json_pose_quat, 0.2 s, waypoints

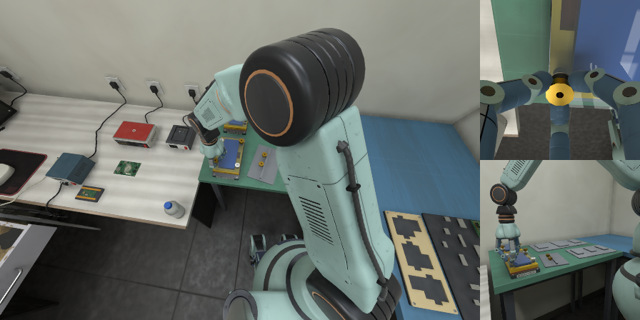R 381 316 890, 0 0 -100, -57 -82 0, 18, tips 0 -16 146, 14 9 147, -16 9 146. Base. Camera 39 210 1503, 49 0 -87, -1 -100 0
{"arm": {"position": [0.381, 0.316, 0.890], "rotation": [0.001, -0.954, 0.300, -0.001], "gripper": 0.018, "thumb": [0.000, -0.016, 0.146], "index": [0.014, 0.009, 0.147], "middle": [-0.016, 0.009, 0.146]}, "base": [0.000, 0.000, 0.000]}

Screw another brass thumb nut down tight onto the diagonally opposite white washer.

{"arm": {"position": [0.380, 0.315, 0.890], "rotation": [0.000, -0.951, 0.309, -0.001], "gripper": 0.003, "thumb": [0.000, -0.004, 0.141], "index": [-0.002, 0.002, 0.138], "middle": [0.001, -0.001, 0.136]}}
